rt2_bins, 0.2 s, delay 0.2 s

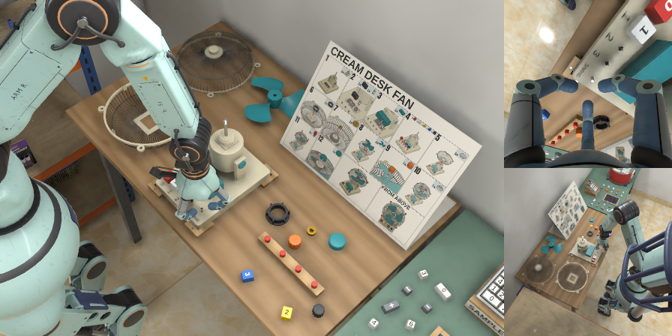R 297 -214 62, 1 0 -100, 99 14 1, 33, tips 0 -25 132, 21 12 133, -21 12 133. Base. Camera -75 -794 1168, 39 43 -81, 74 -67 0

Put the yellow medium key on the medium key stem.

0 127 89 127 128 129 142 196 128 128 128 128 128 128 128 128 128 128 128 128
